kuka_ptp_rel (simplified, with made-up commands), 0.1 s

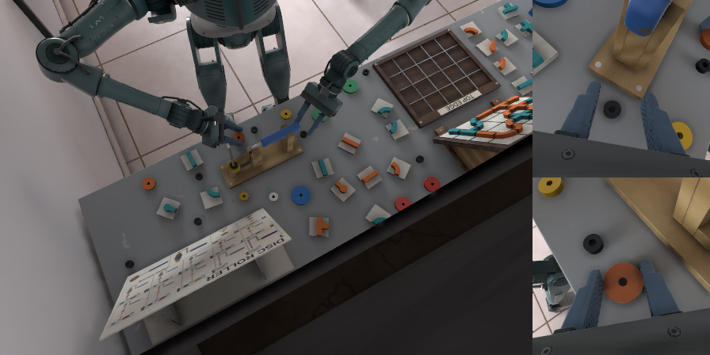R joints 102 48 -130 118 -70 17 -35, 400 -75 17, 12 69 -71, 99 -17 0, 38. L joints 84 65 -102 126 -113 32 15, 430 127 53, 40 -59 -70, -82 -57 1, 43. Torso joints 296. Base. Camera 897 -70 981, -34 5 -94, 21 98 -2

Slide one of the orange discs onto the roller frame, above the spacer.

R: PTP_REL {A1 0.96, A2 0.61, A3 0.54, A4 0.52, A5 0.56, A6 1.11, A7 0.12}
R: GRIP(28.3)
